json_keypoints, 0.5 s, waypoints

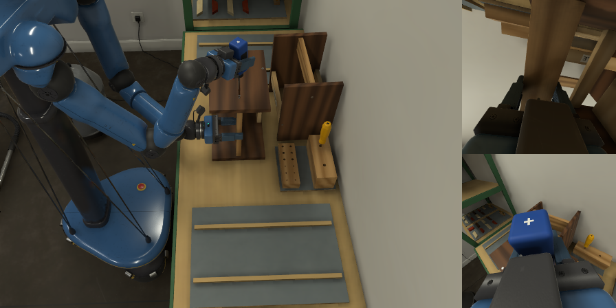R 589 -45 437, 66 67 -33, 72 -69 2, 46. L 578 -77 142, 100 2 0, -2 100 0, 58. Base. Camera 526 -1026 1278, 1 59 -80, 100 -2 0
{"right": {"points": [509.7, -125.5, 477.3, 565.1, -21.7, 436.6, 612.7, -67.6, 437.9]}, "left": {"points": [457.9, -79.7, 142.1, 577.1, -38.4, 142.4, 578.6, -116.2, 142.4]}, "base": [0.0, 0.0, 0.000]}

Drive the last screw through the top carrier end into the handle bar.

{"right": {"points": [514.0, -125.6, 466.7, 572.3, -25.8, 424.0, 612.7, -65.4, 424.0]}, "left": {"points": [460.0, -79.9, 141.1, 579.3, -43.5, 141.2, 580.7, -111.3, 141.2]}, "base": [-0.1, -0.1, 0.000]}
